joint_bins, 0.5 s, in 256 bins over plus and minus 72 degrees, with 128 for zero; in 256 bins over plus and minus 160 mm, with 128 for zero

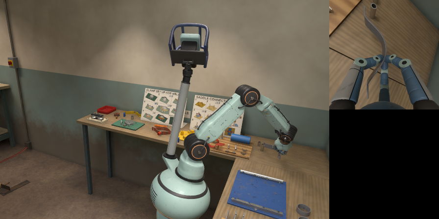R joints 8 27 99 61 42 -18, 580 57 954, 38 52 -77, 81 -59 0, 0, tips 0 -9 146, 5 4 146, -5 4 146. Torso joints 239. Base. Camera -530 -1072 1685, 27 91 -32, 96 -27 3

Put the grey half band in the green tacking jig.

133 125 131 128 133 124 44 128 128 128 128 128 128 128 128 128 128 128 128 128
